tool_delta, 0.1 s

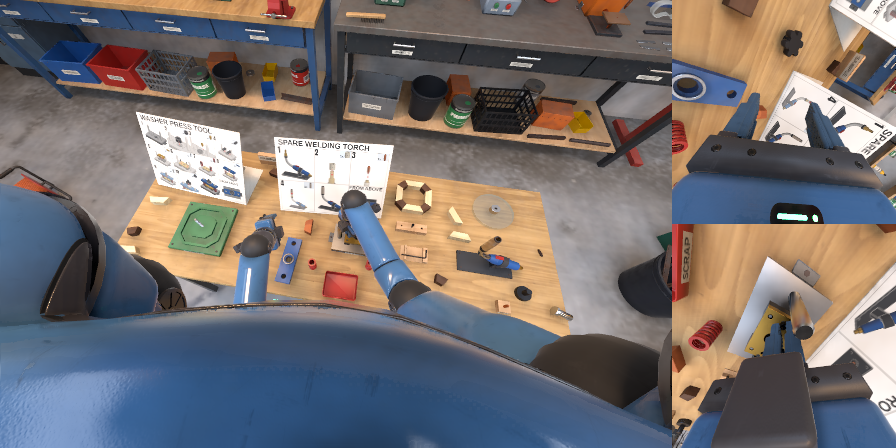R 53 856 380, 0 100 1, -53 -1 85, 8. L -213 786 371, -2 77 64, -19 -63 75, 65. Base. Camera 923, 0 90 44, 100 0 0

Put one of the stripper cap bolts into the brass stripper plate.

R501497500500500551492 L500500500500500500500 B500500500
